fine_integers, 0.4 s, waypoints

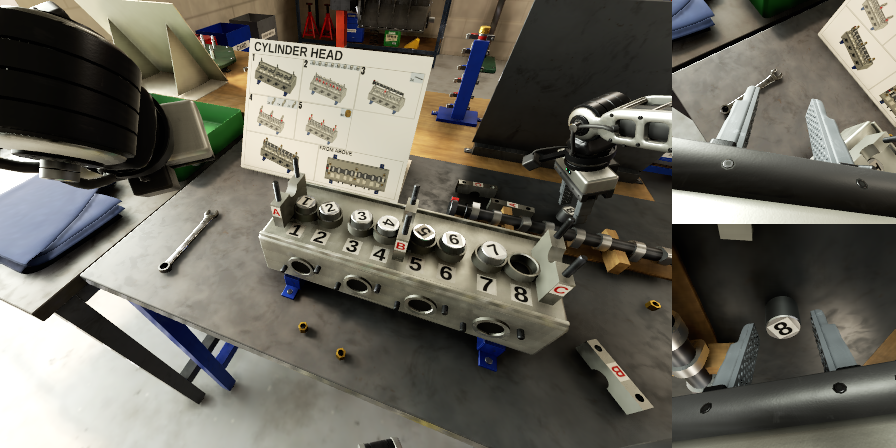R 465 -574 32, -9 -33 -94, 97 -26 0, 49. L 442 143 239, 74 19 -65, 26 -97 0, 45. Base. Head -9 46. Camera 119 -13 432, 68 -11 -72, -16 -99 0
46537,-57422,3180,22965,17673,-4097,4935,44206,14323,23873,-27331,-3568,-12674,4540,0,0,0,-1608,8040

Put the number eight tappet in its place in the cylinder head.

46500,-57375,3729,22966,17671,-4090,2073,44220,14310,23856,-27331,-3567,-12672,4540,-16,-3,0,-1607,8038
